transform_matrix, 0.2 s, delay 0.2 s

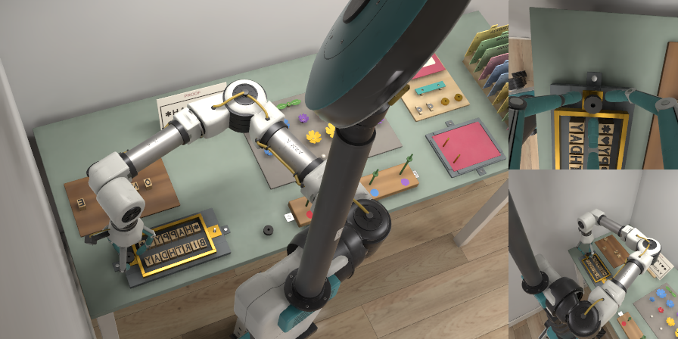R 393 170 42, 0 0 -100, 75 -66 0, 39, tips 0 -26 199, 22 13 199, -23 13 199. Base. Camera -190 447 1572, 34 -39 -86, -61 -79 11
matrix: 0.656 0.754 0.001 0.393 0.754 -0.656 0.000 0.170 0.001 0.000 -1.000 0.042; gripper: 0.039; thumb: 0.000 -0.026 0.199; index: 0.022 0.013 0.199; middle: -0.023 0.013 0.199
base: 0.000 0.000 0.000

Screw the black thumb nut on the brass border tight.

matrix: -0.379 0.925 -0.001 0.392 0.925 0.379 0.003 0.170 0.003 0.000 -1.000 0.039
